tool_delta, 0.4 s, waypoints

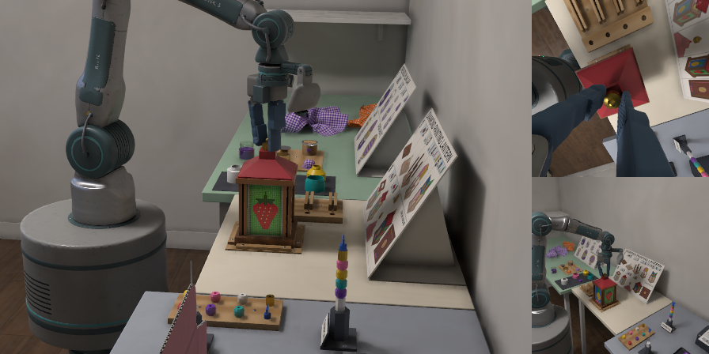R 20 421 1547, 1 100 0, 71 -1 -70, 24. Base. Camera 637, 0 30 95, 100 -1 0

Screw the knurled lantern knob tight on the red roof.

R493498500500500559491 B500500500
